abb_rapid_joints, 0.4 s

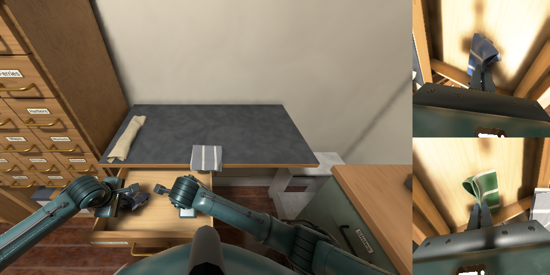R joints 31 2 -67 94 10 -96 -23, 400 52 819, 37 0 -93, 93 0 37, 5. L joints 3 50 -27 118 31 -75 -50, 402 287 822, 38 0 -93, -93 0 -38, 4. Torso joints 445. Base. Head 0 42. Camera 113 0 1379, 74 0 -67, 0 -100 0
T_ROB_R: MoveAbsJ [31.2,2.3,-66.8,94.4,9.7,-96.1,-22.7], vmax, fine, tool0;
T_ROB_R: g_MoveTo 4.6;
T_ROB_L: MoveAbsJ [3.3,50.4,-27.0,118.3,31.3,-74.9,-50.3], vmax, fine, tool0;
T_ROB_L: g_MoveTo 4.3;
Set_torso [444.7];
Set_base [0.0,0.0,0.0];
Set_head [0.1,42.1];

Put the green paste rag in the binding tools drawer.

T_ROB_R: MoveAbsJ [29.1,2.3,-66.7,94.3,11.6,-96.8,-22.6], vmax, fine, tool0;
T_ROB_R: g_MoveTo 4.8;
T_ROB_L: MoveAbsJ [1.9,50.9,-27.9,118.1,33.1,-76.4,-50.1], vmax, fine, tool0;
T_ROB_L: g_MoveTo 4.6;
Set_base [0.1,0.0,0.0];
